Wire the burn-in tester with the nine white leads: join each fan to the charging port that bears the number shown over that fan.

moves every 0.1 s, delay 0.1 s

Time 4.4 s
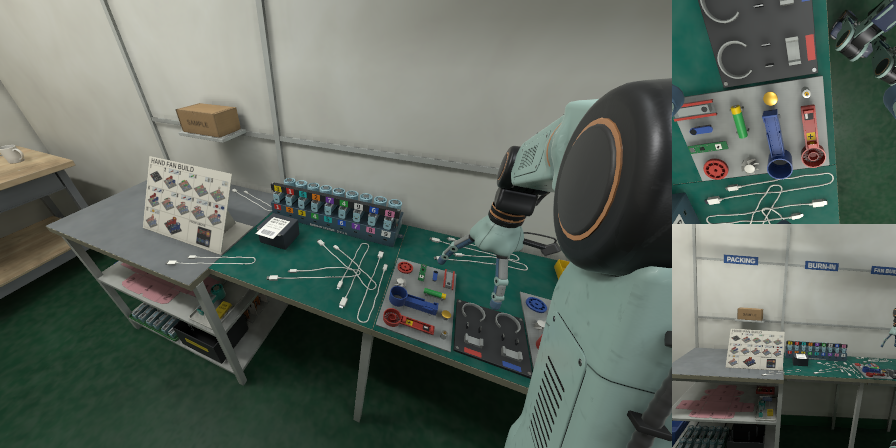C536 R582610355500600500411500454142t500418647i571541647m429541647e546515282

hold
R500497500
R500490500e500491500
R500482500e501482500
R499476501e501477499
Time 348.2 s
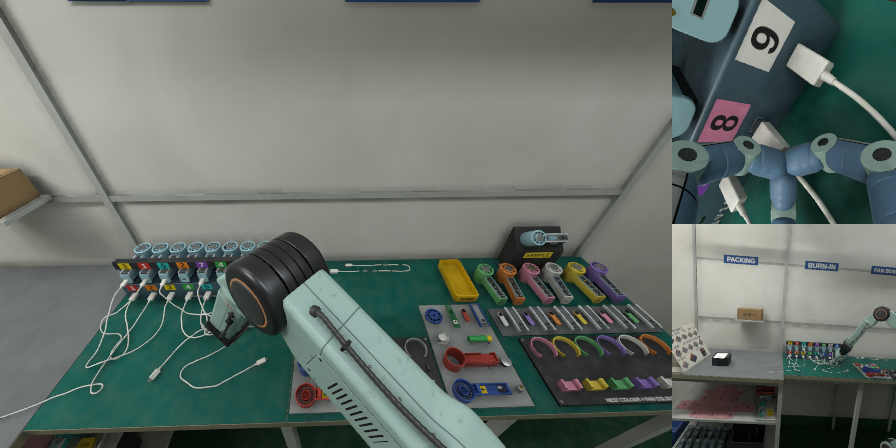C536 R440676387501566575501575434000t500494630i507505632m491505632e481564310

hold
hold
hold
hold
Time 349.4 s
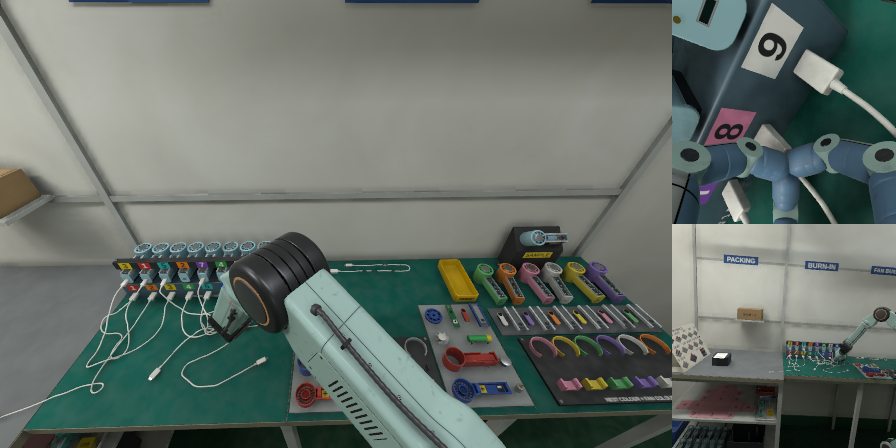C536 R440676390501566575502575434001t500496629i508506632m492506632e481565312

R499501508
R499501506
R500500503
R500500501
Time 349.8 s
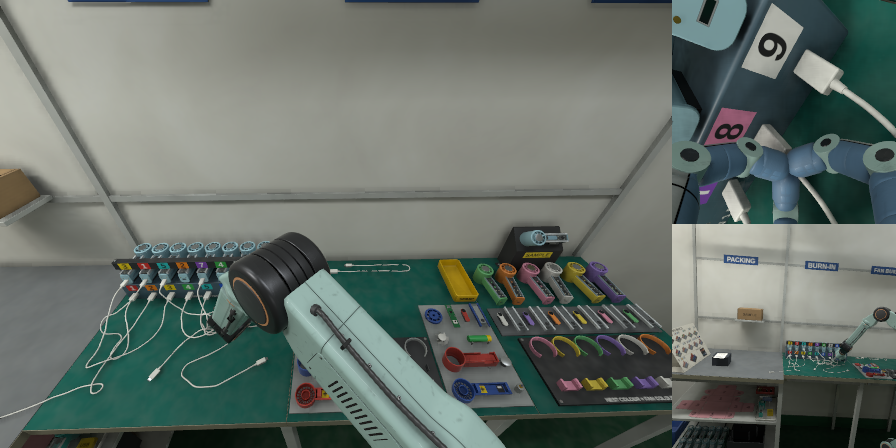C536 R440676389501566575502575434000t500495630i508506632m492506632e481565311

R500501500
R500501499
hold
hold
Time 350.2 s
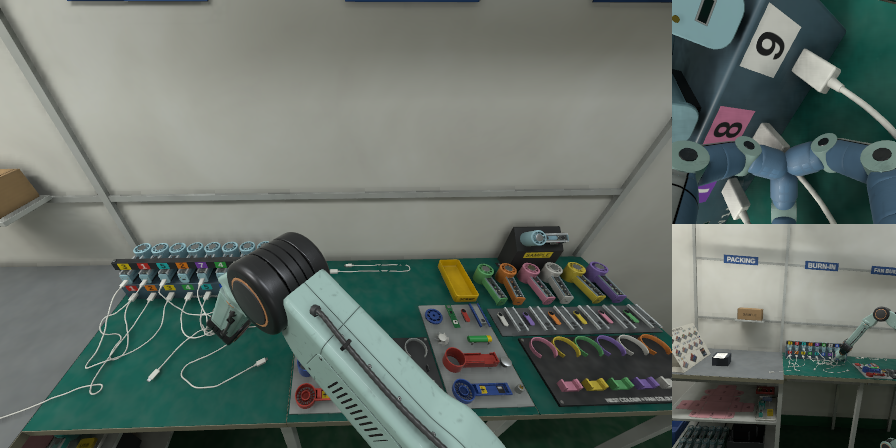C536 R440676388501566575501575434000t500494630i507505632m492505632e481565310

hold
hold
R500500500501500500500t500508495
R500500500502500500500t500504497i491494492m509495492
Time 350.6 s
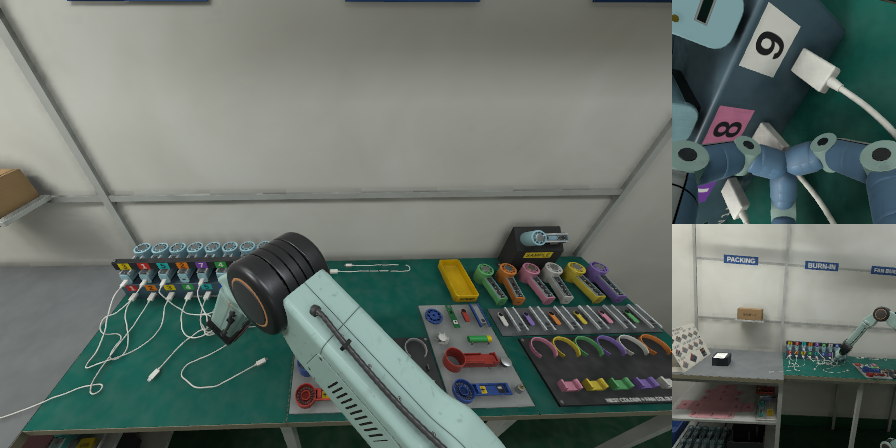C536 R440676388501565576501576435000t500494631i507504632m492504632e481565310

R500500500504500500500t500496500i500500497m501500497
R500500499506500500500t500490502i506503500m495503500
R500500499508500500500t500489503i507505501m494504501
R499500497509500500500t500493502i507505502m493505502
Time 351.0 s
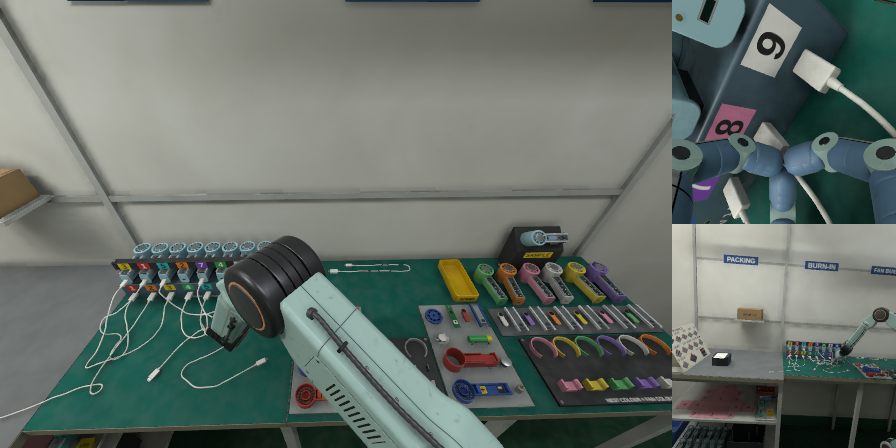C536 R440676388501560580501580440007t500488631i510505631m490505631e480566310

R499500495509499500500t500492500i508505501m489508501
R500499494507499500500m489507500
R500497492505500500500m491506500
R500495490503500500500t500498500m494504500
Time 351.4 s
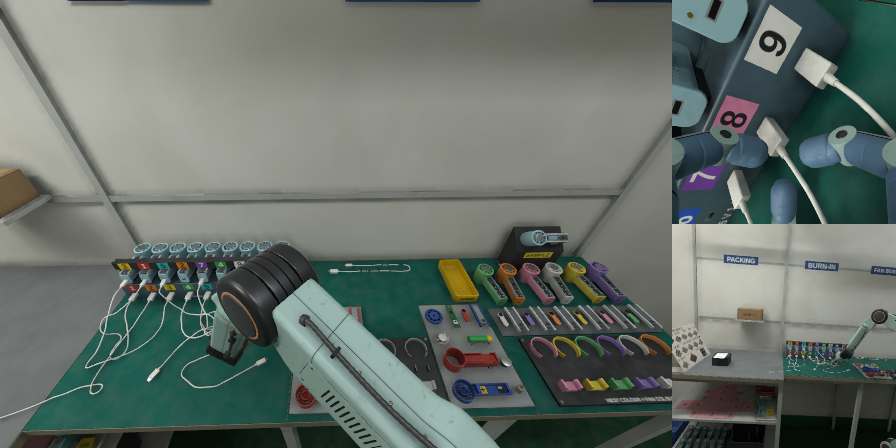C536 R440676386501551586502586449028t500479632i518511633m479512632e478568309

R500494490502500500500m497502500
R500494490m499501500
R500496494m501500500
Rm502499500
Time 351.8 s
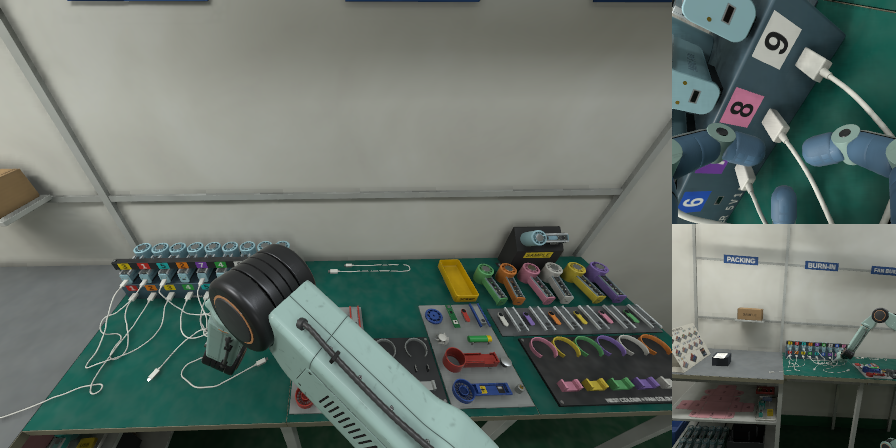C536 R440673382501548587502587452032t500478632i519511633m476514632e477567306

Rm503499500
Rm504498500
Rm503498500
hold
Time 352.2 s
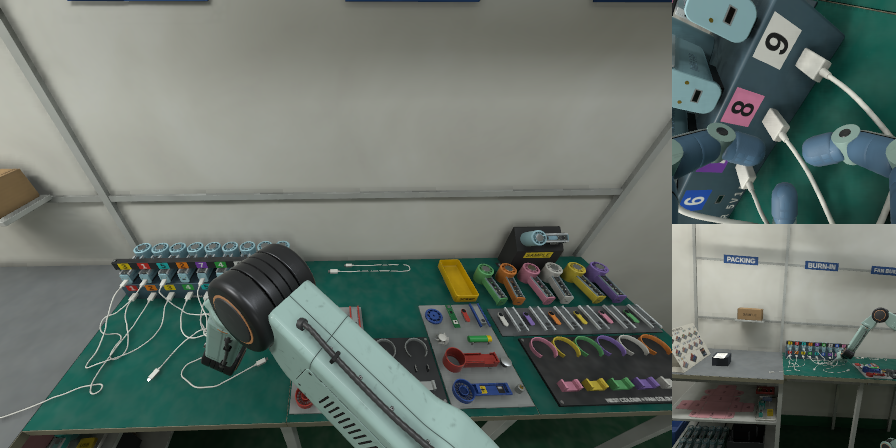C536 R440673382501549587502587451030t500478632i519511633m479513632e477566306

Rm501499500
R500500499
R500496495
R500490489500501500500
R501481482500504501500
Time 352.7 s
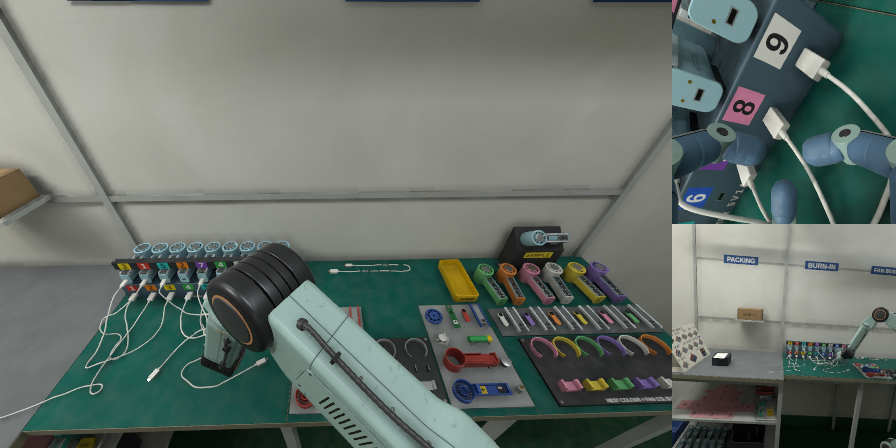C536 R440672380501549587502587451029t500478632i519511633m480511632e477565305

R503475476499509503500
R507475477499516506500
R511479480498523507500
R511486480495529509500
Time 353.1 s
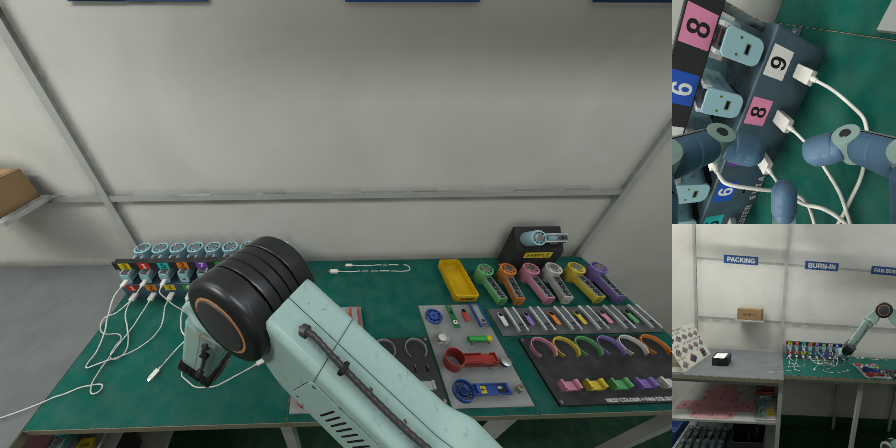C536 R442662371513550586488587452029t500478632i519511633m480511632e477557299

R509491475491533511500
R503496465488534511500
R497498457485534511500
R490500452483530511500
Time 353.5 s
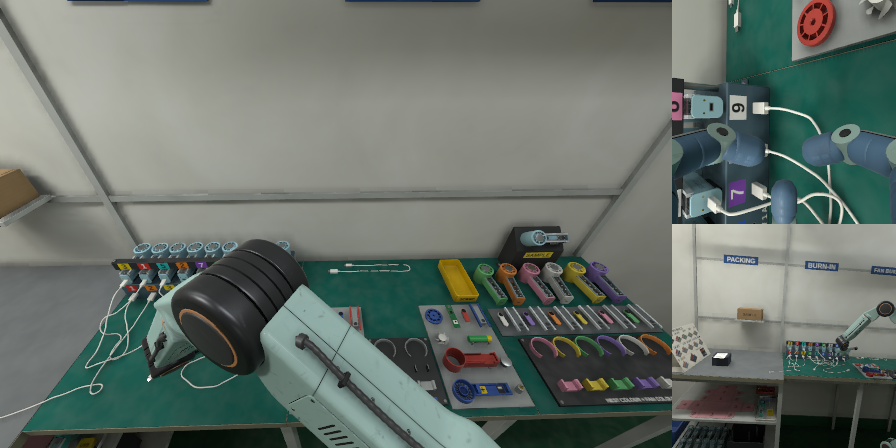C536 R446659358541564565452576455029t500478632i519511633m480511632e476555295

R485501450482526511500
R486504457484520509500
R488508466486515507500
R494511480490510505500
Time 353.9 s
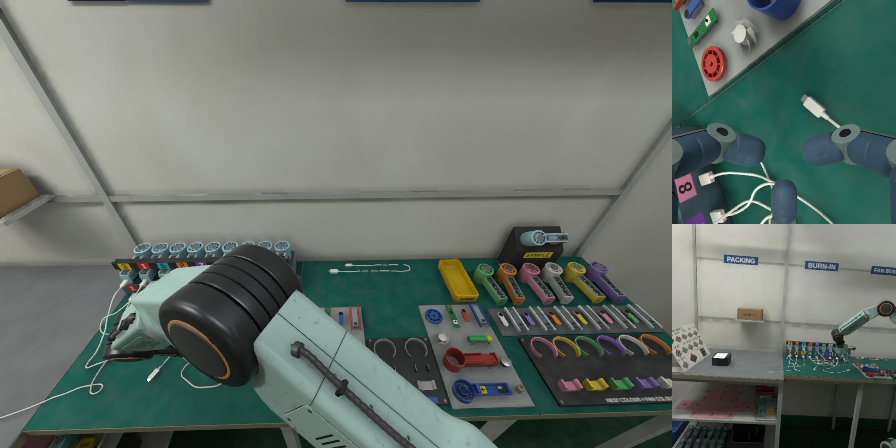C536 R440660337547582533428557461029t500478632i519511633m480511632e475555292

R501513491494505503500
R503510498
hold
hold
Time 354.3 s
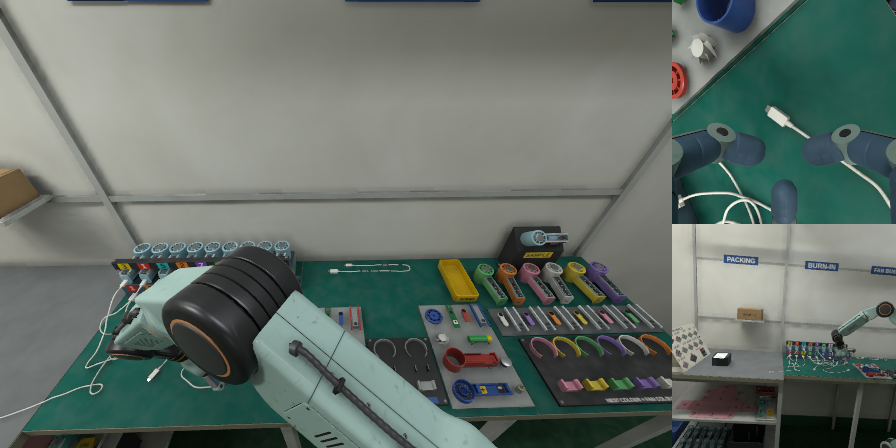C536 R440664333546586523423551462029t500478632i519511633m480511632e475556293

hold
R502504502i499499499
R504509504500499500500t500506497i491495494m508495495
R507515506t500504500i497498500m504498500
R509519508500498500500t500507497i491495495m509495495
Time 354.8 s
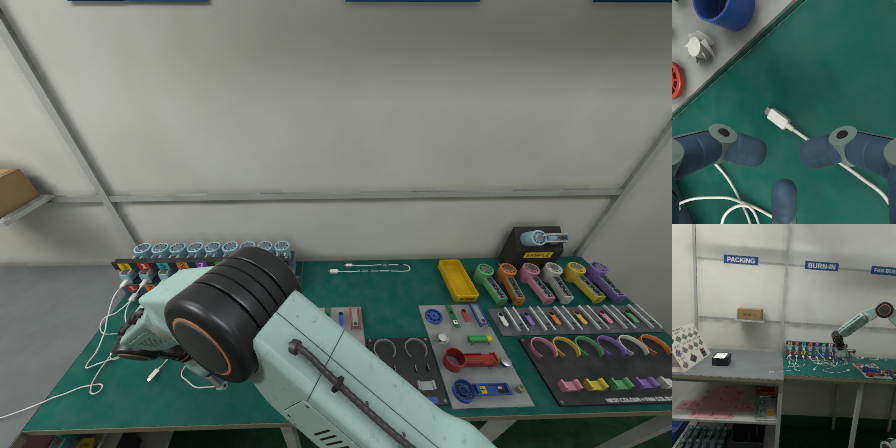C536 R441667334546586524423551461021t500480631i515509630m484510630e475557294

R510523510500497500500t500514492i483490487m517490487
R510525510500497500500t500501499i497498499m503498499
R508523508500498500500t500496504i507504506m494503506
R506520505
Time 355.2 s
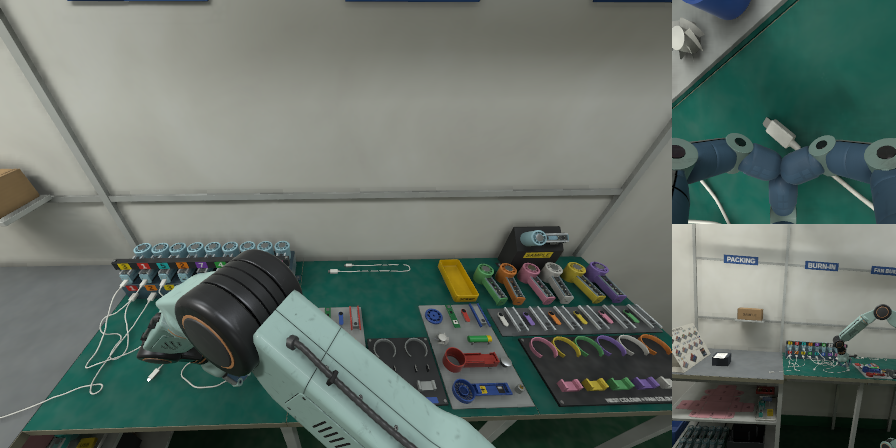C536 R445677338545586525425551458003t500488628i507503626m492504627e474561297

R503514503t500496503
R502510501i503502501
Rm499501500
hold
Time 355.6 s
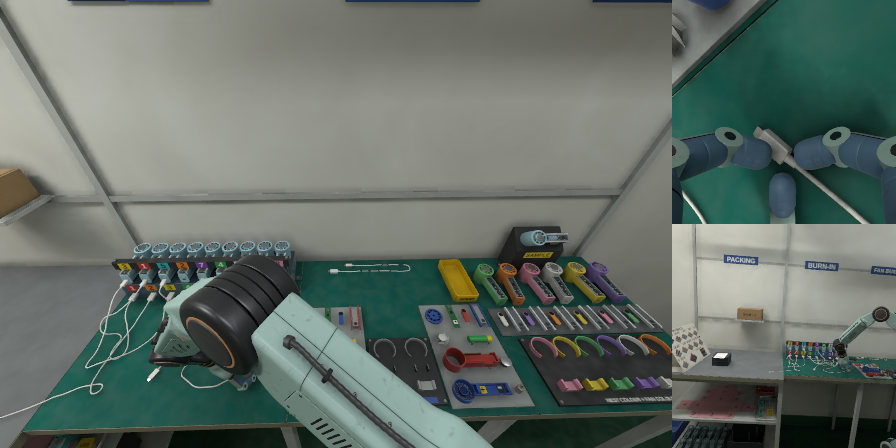C536 R446682340545586525425551458018t500482632i515507631m485507632e473564299

Ri501502502m499502501
hold
Ri502503502m499503501
R501502500i502503502
R501501500t500505500i497500502m504500501
Ri497499501m504499501
Rt500505500
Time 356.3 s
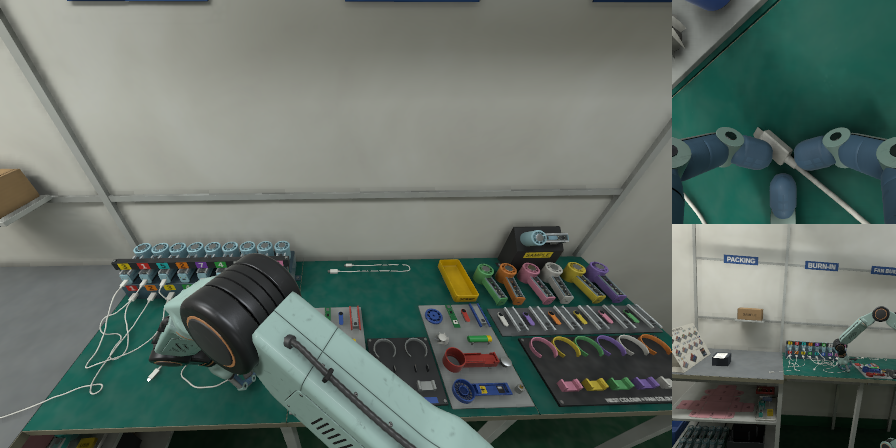C536 R447682339544586525425551458016t500484632i514508632m486508632e473564299

Rt500504500i496498500m504498500
Rt500504500i496498500m505498500
Rt500504500i495498500m505498500
Rt500504500i495498500m505498500
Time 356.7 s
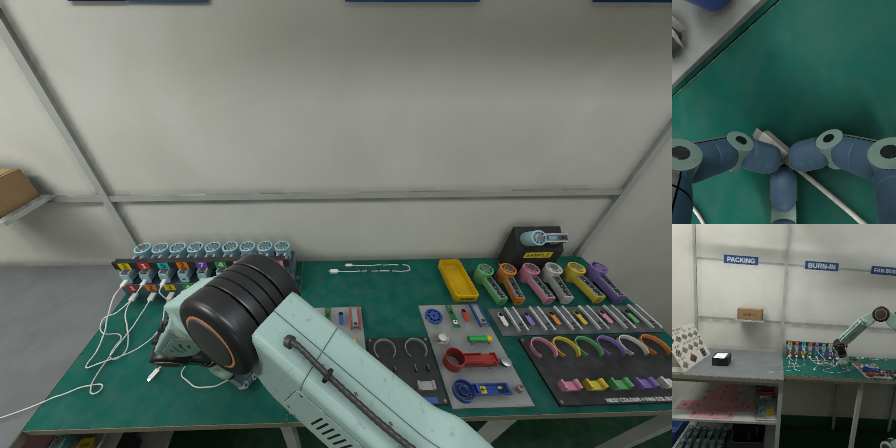C536 R447682339545586525425551458006t500490632i511505633m490505633e473564299

Rt500500501i499501499m501500499
Rt500501499i496499497m504498497
Rt500502498i494498495m505497495
hold
R500500501t500501499i495498497
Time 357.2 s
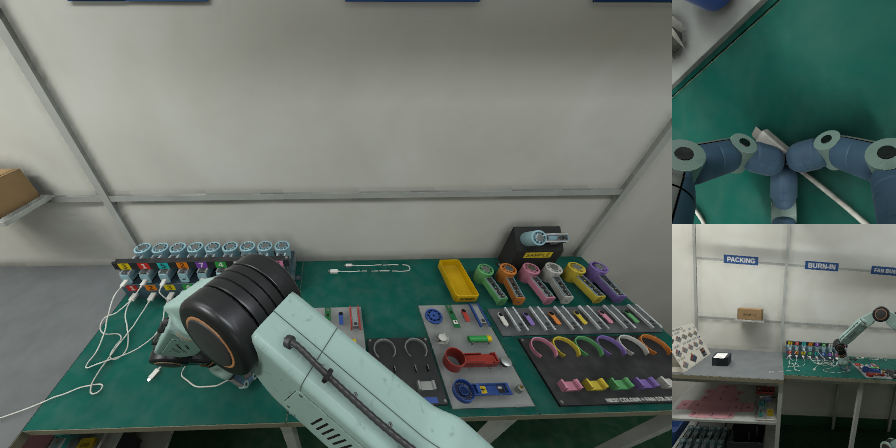C536 R447682339545586525425551458003t500491632i510505632m492505633e473564299

Ri494498496m506498496
R500499500t500502499m507497495
Ri493497495
R497496498t500503498i492497495m508496495
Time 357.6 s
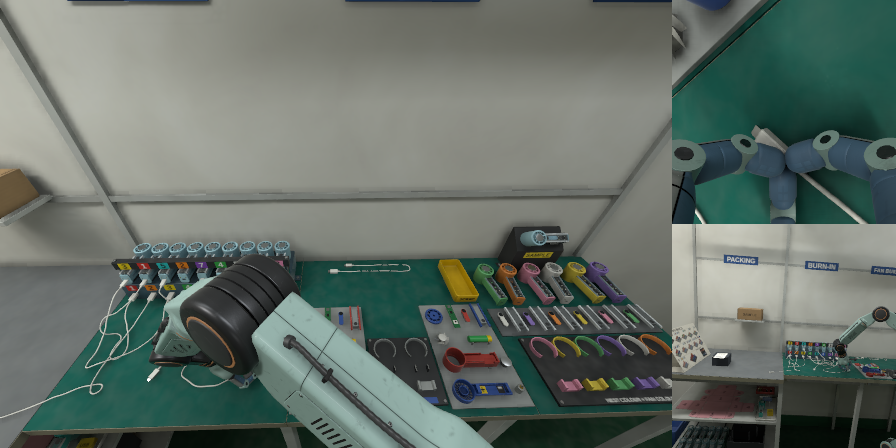C536 R447682339545586525425551458002t500492631i510504632m492504632e473564299

R494493496t500504498i492496495m508496495
R491488495i491496494m508496494
R491484495t500504498m509496494
R493484496t500505498
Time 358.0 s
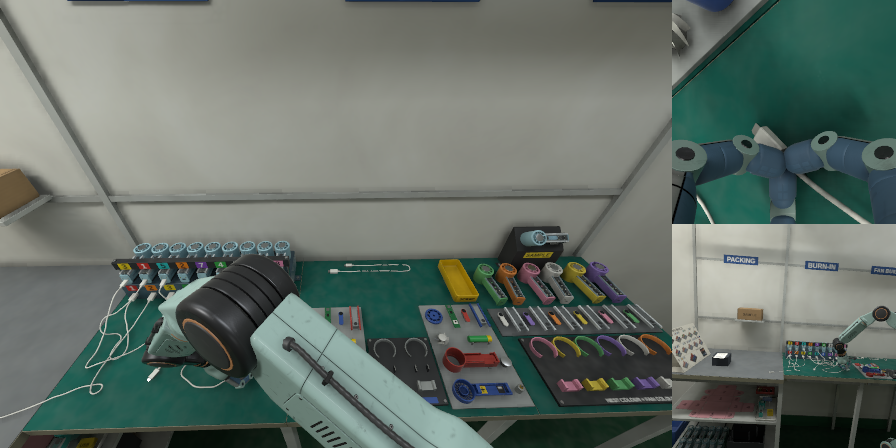C536 R444679338545586525425551458001t500493631i509504632m492503632e473563297

R495487497
R497493498
hold
hold
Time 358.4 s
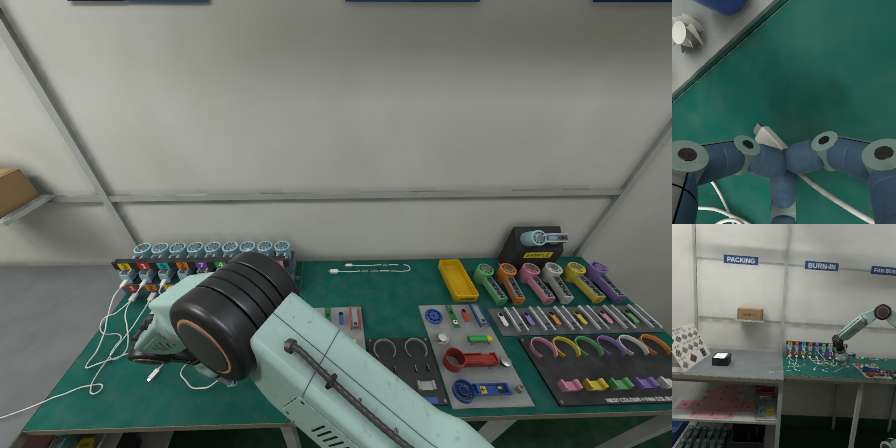C536 R442673337545586525425551458000t500494631i509504632m492504633e473560296

R500500500i490495493m510495493
R500498500
R500492502500499500500
R501485505501498500500
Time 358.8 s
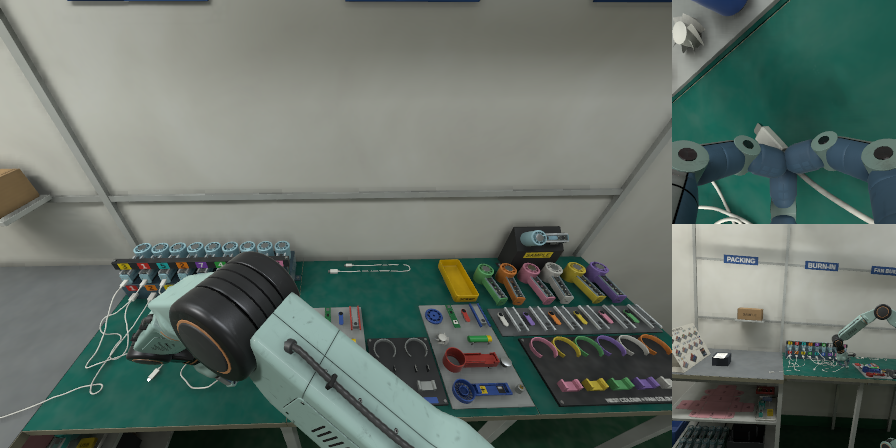C536 R442673337545586525425551458000t500494631i509504633m492504633e474560296

R505478516503494500500
R509476527505489500500
R513480539507483499500
R515484548508477498500
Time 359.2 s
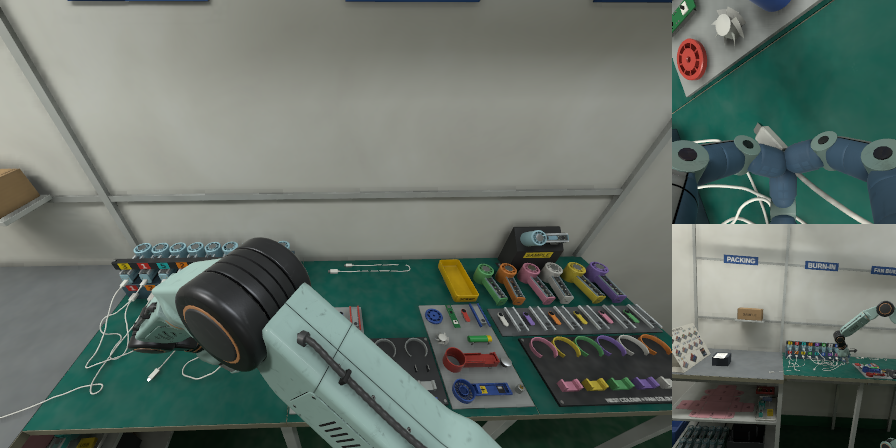C536 R444665344542585533429553453000t500493631i509504633m492504633e478554296

R515488550508473497500
R515489547508470496500
R513491539506468495500
R511493531504468494500
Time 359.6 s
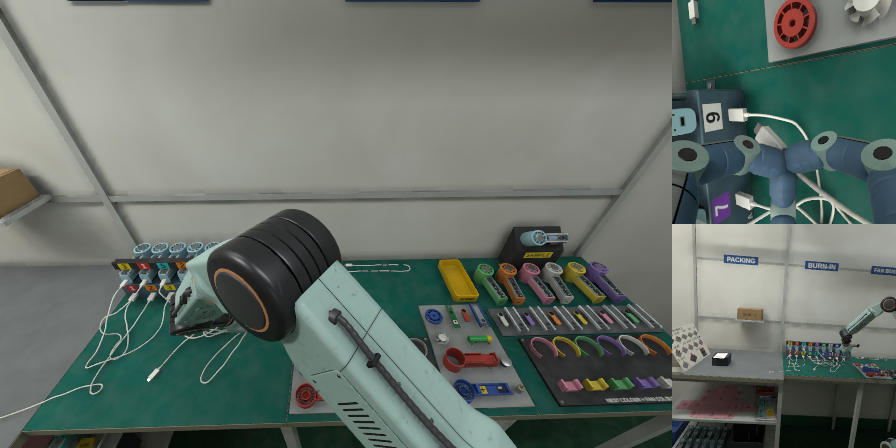C536 R450658365528579555453561437000t500493631i509504633m492504633e486547299

R509496524503471493500
R508499519501474493500
R506502520500479495500
R505505522500486496500
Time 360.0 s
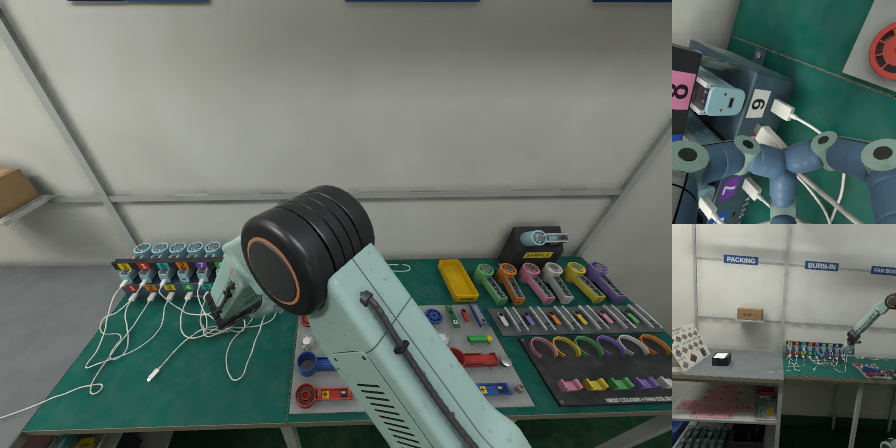C536 R454656376508575566490566426000t500493631i509504633m492504633e494542302

R503506521500492498500
R501505517
R500502509500499500500
hold
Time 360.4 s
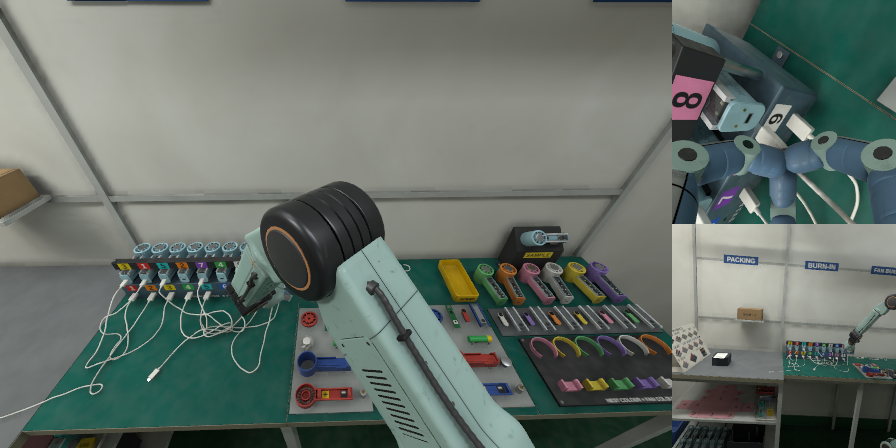C536 R455659385501575566503566425000t500493631i509504633m492504633e496544307

hold
hold
R499500502501500501500
R499500504
